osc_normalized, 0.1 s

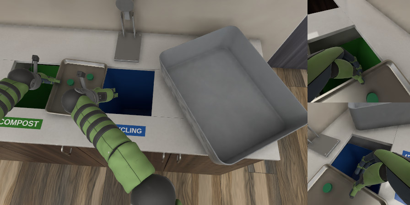R 761 259 968, 44 41 -79, 22 -91 -35, 47, tips 15 10 147, 23 72 144, 6 72 144. L 818 464 933, 35 -44 -83, -24 -90 37, 2, tips 16 -37 146, 22 -55 144, 6 -53 144. Camera 363 7 1792, 41 2 -91, 7 -100 1

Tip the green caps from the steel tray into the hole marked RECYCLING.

[-0.002, 0.004, -0.048, -0.001, 0.000, -0.021, 0.35, -0.003, 0.009, 0.002, 0.000, -0.012, 0.000, 0.000, -0.012, 0.000, 0.000, 0.000, 0.000, 0.000, 0.000, 0.000, 1.00, 0.000, 0.000, 0.000, 0.000, 0.000, 0.000, 0.000, 0.000, 0.000]
